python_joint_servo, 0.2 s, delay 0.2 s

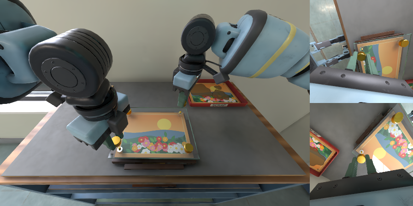R joints 132 27 -85 96 100 -99 -165, 511 -101 125, 0 -1 -100, -83 56 -1, 25. L joints 154 32 -102 126 116 -80 156, 363 104 123, 0 3 -100, 92 -40 -1, 24. Torso joints 332. Base. Head 0 44. Camera 220 0 396, 72 0 -69, 0 -100 0
right.servo_j([2.308, 0.466, -1.478, 1.679, 1.741, -1.732, -2.886])
right.gripper.move(0.025)
left.servo_j([2.696, 0.555, -1.785, 2.208, 2.017, -1.402, 2.715])
left.gripper.move(0.024)
torso.move(0.332)
base.move(0.000, 0.000, 0.000)
head.move(-0.001, 0.768)

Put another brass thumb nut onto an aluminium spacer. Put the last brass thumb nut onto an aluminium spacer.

right.servo_j([2.268, 0.471, -1.493, 1.703, 1.703, -1.701, -2.873])
right.gripper.move(0.015)
left.servo_j([2.653, 0.556, -1.821, 2.228, 1.949, -1.368, 2.729])
left.gripper.move(0.015)
head.move(-0.003, 0.768)
